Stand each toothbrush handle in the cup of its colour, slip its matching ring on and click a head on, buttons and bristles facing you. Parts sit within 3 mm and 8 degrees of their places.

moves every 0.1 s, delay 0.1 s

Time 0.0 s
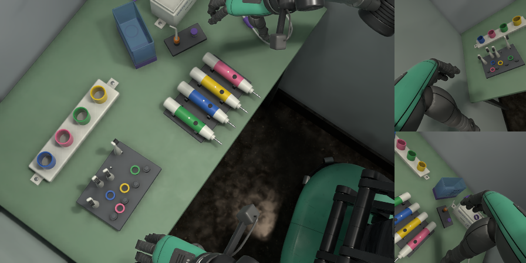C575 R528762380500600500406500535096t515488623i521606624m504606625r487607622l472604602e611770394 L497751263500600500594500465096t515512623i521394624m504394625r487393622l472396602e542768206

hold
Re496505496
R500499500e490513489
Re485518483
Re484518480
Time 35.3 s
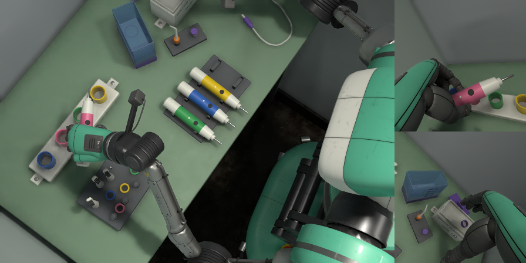C575 R511777408500600500410500543096t515488623i521606624m504606625r487607622l472604602e583794413 L445791331477592533597526495014t515475624i515438625m506455563r490457556l478459551e512808257

L526498517495520504500
L525499517495520503500
L525499517495520503500
L526499517495520503500
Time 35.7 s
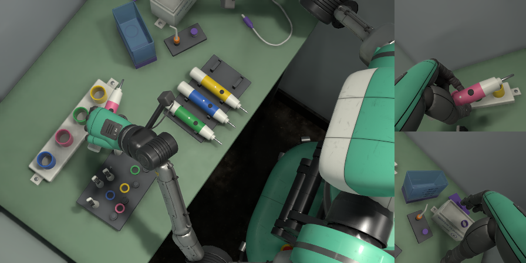C575 R511777408500600500410500543096t515488623i521606624m504606625r487607622l472604602e584794412 L456791338482593532589529465014t515475624i515438625m506455563r490457556l478459551e512809254

L526499517494520503500
L526499517494520502500
L526500517493520502500
L526501516493520502500
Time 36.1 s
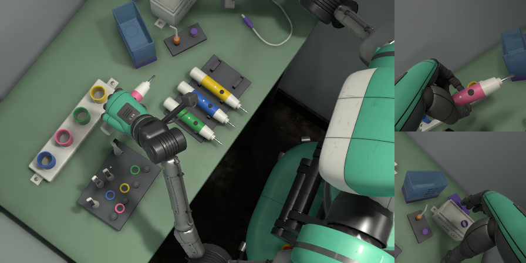C575 R511777408500600500410500543096t515488623i521606624m504606625r487607622l472604602e584794412 L469791347487596527570528434014t515475624i515438625m506455563r490457556l478459551e511807256

L526500516493520501500
L526500516493520501500
L526501516493520500500t502486496
L527502515493520500500
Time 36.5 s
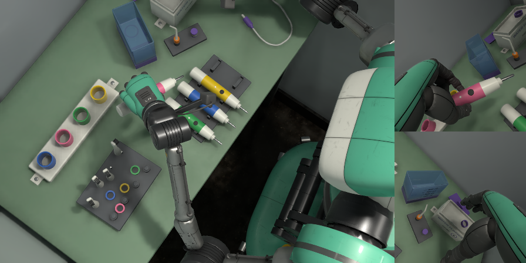C575 R511777408500600500410500543096t515488623i521606624m504606625r487607622l472604602e584794412 L479792353492598520550521416014t515475624i515438625m506455563r490457556l478459551e510805260

L527502515493520500500
L527502515492520500500
L527503515492520499500
L527503514493520498500
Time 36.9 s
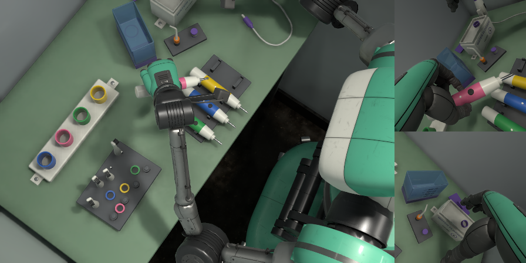C575 R511777408500600500410500543096t515488623i521606624m504606625r487607622l472604602e584794412 L491794359497599510522511403014t515475624i515438625m506455563r490457556l478459551e509802266

L527503514493520498500
L528504514493521498500e497484515
L528505514493521498500e493478511
L527506513493520497500e494476511
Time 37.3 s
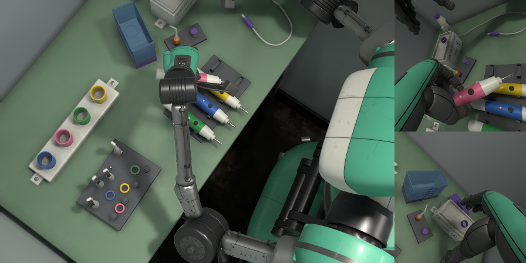C575 R511777408500600500410500543096t515488623i521606624m504606625r487607622l472604602e584794412 L503796365501600499492499400014t515475624i515438625m506455563r490457556l478459551e509797274

L527507513493520496500e497478514
L526507513494520496500e502484519
L527510513494520496500e507492524
L529515514494520496500e508492523
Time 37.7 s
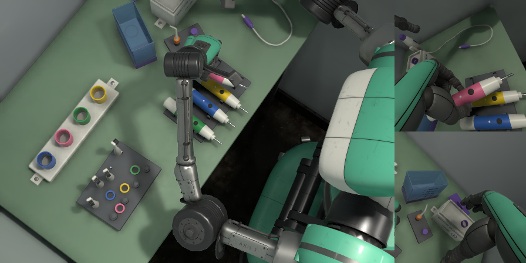C575 R511777408500600500410500543096t515488623i521606624m504606625r487607622l472604602e584794412 L516800371505599487458490410014t515475624i515438625m506455563r490457556l478459551e509787283

L529520514495518496500e509494521
L523523511496513496500e509502516
L515524507497508496500
L507521503498503497500
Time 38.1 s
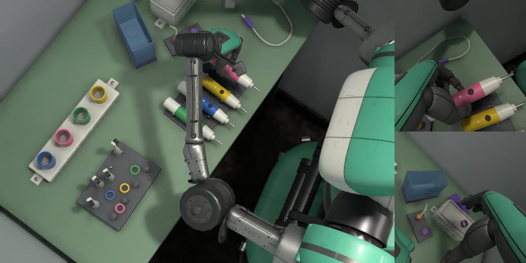C575 R511777408500600500410500543096t515488623i521606624m504606625r487607622l472604602e584794412 L526809375507598479441487420014t515475624i515438625m506455563r490457556l478459551e512786290

L502515501498501497500
L500508500
L501502500
hold
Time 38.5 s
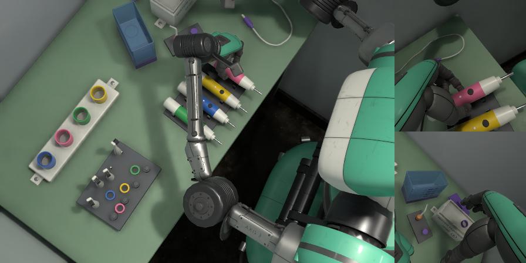C575 R511777408500600500410500543096t515488623i521606624m504606625r487607622l472604602e583794413 L527815376510597477439488422014t515475624i515438625m506455563r490457556l478459551e514790292

hold
L499501500
L499504500501500499500
L500508501
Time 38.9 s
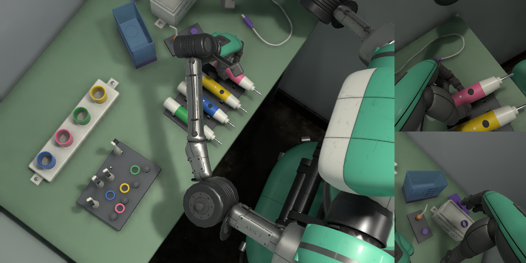C575 R511777408500600500410500543096t515488623i521606624m504606625r487607622l472604602e583794413 L526815376510597477439488422014t515475624i515438625m506455563r490457556l478459551e514790292

L500509501501501499500
L500508500501501499500
L500506500
L500504500
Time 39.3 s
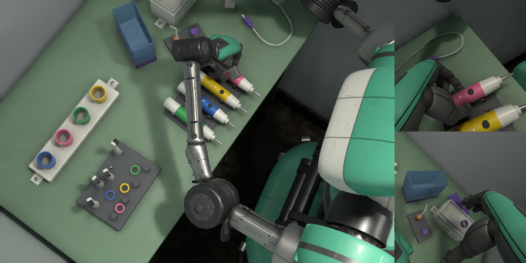C575 R511777408500600500410500543096t515488623i521606624m504606625r487607622l472604602e583794413 L526819376512597478438490422014t515475624i515438625m506455563r490457556l478459551e514792291

L501503500
hold
hold
Lt501489498i502511497
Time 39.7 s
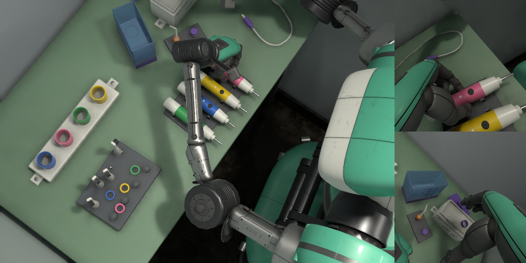C575 R511777408500600500410500543096t515488623i521606624m504606625r487607622l472604602e583794413 L526821377511597478438490422014t515475624i515438625m506455563r490457556l478459551e514793291

L500499499t500496499i500504499
Lt500501500i500499500
L500498500t500501500i500499500
L500492500t500502500i500498500
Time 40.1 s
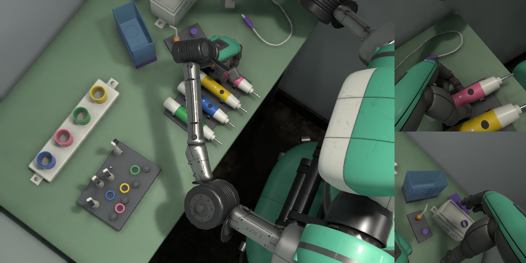C575 R511777408500600500410500543096t515488623i521606624m504606625r487607622l472604602e583794413 L526820376511597478438490422016t515477624i515437626m506455563r490457556l478459551e514793291

L501485500500500501500t500502500i500498500
L502485500503502507500t500505500i500494500m500500502r500501501l500501501
L504488500505504513500t500503500i500492500r500503503l501502503
L505491500506504516500t500501500m500501507r500502506l500502505
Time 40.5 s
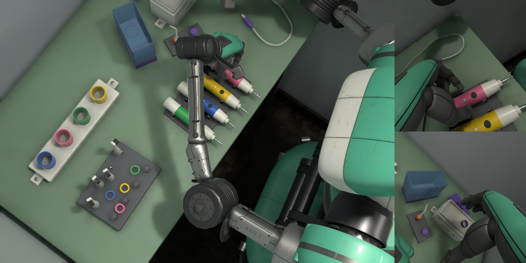C575 R511777408500600500410500543096t515488623i521606624m504606625r487607622l472604602e583794413 L527815377501598482437487424023t515480624i515431626m506455564r490459557l478460552e513790291

L505493500507504517500t500498500m500502508
L505495501507505517500m500501508r500500503l500500502
L505496501507505517500m500500505r500500502l501500502
L505495501507505517500r500500502
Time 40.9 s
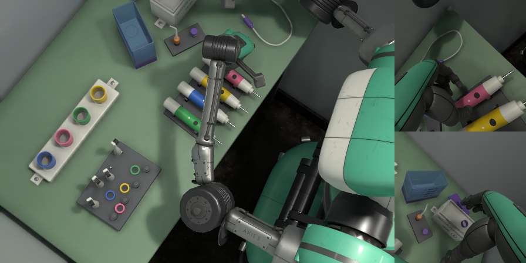C575 R511777408500600500410500543096t515488623i521606624m504606625r487607622l472604602e583794413 L528813377478597491436479426022t515479624i515427626m506457572r490460562l478461556e512788289

L505495500507505517500r500500502e495491495
L505496501507504516500r500500502l500500502
L505497501507504516500r500500502
L505497501506505517500r500500502l500500502
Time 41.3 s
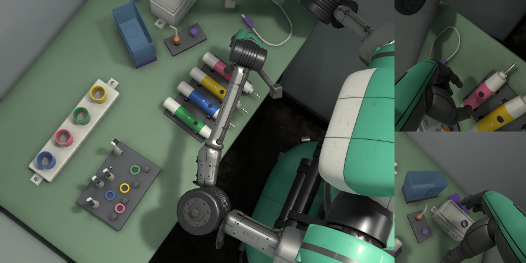C575 R511777408500600500410500543096t515488623i521606624m504606625r487607622l472604602e584794412 L529811378451587505438470428022t515479624i515427626m506457574r490460565l478461559e510785287

L505497501506505517500
L504501500507505517500
L502505498507504515500
L500509497504503510500
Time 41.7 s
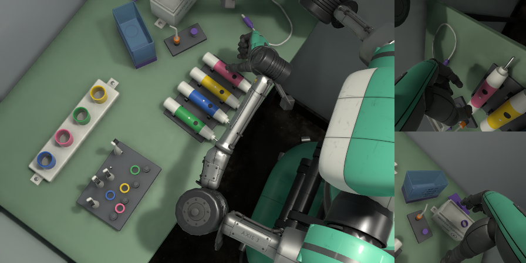C575 R511777408500600500410500543096t515488623i521606624m504606625r487607622l472604602e583794413 L530810379434573515441462429022t515479624i515427626m506457574r490460566l478461560e509783286

L499510496502502505500
L499507497501501502500
hold
hold
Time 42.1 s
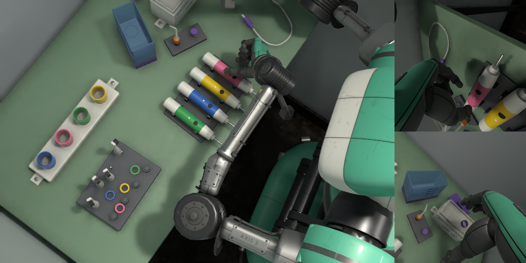C575 R511777408500600500410500543096t515488623i521606624m504606625r487607622l472604602e583794413 L529813378429568519443460429022t515479624i515427626m506457574r490460566l478461560e508785283

hold
L501496500503502503500
L502493501507504506500
L502495500510505509500
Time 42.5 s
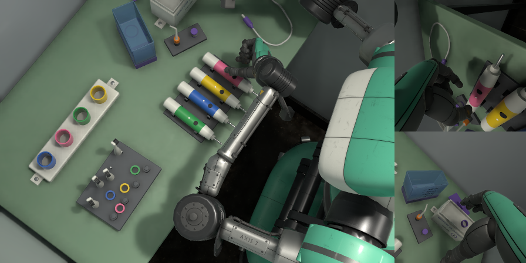C575 R511777408500600500410500543096t515488623i521606624m504606625r487607622l472604602e583794413 L529812378427565522442460429022t515479624i515427626m506457574r490460566l478461560e508785283

L501500498510505509500
L500505497507504506500
L498507497
L499506498
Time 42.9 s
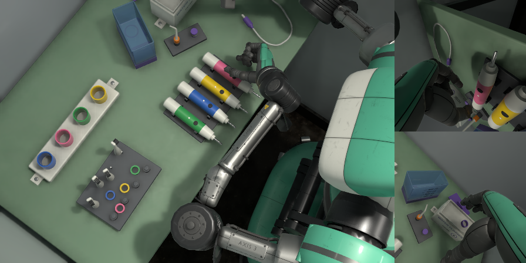C575 R511777408500600500410500543096t515488623i521606624m504606625r487607622l472604602e584794412 L529812378423554534442463428022t515479624i515427626m506457574r490460566l478461560e506786278

hold
hold
hold
L498503498501500500500
